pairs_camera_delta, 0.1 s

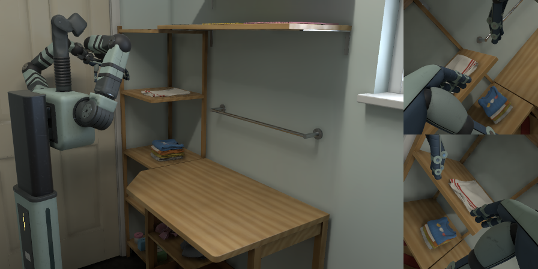R -420 -269 1957, -4 86 50, 57 -39 72, 81, tips 12 -11 103, 18 90 104, 3 90 105, -11 90 102. L -506 -293 2051, 24 96 13, -92 27 -29, 81, tips 13 10 103, 18 -88 105, 3 -89 105, -11 -90 102. Base. Camera 726, 1 -97 -25

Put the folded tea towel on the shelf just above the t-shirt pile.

done
